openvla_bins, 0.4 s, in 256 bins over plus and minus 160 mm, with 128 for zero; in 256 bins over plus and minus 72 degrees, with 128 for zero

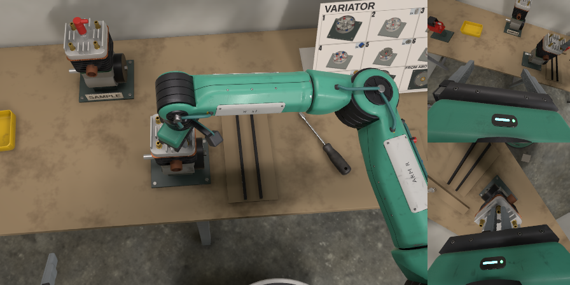R -66 -7 929, 2 37 93, -49 82 -31, 10. L -349 225 721, -15 -47 87, 98 -18 7, 110. Base. Camera 1113, -1 -37 -93

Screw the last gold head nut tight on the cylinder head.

128 128 128 129 142 163 0 128 128 128 128 128 128 255 128 128 128
